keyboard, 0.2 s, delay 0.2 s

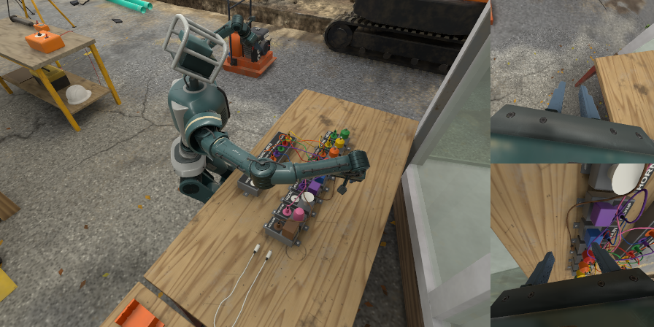R 341 825 658, 4 91 42, -97 -7 25, 72. L 43 682 1524, 51 79 35, 57 -1 -82, 27. Base. Camera 988, -3 74 67, 100 4 0

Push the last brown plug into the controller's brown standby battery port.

R> d1 f30 s9 j3 x48
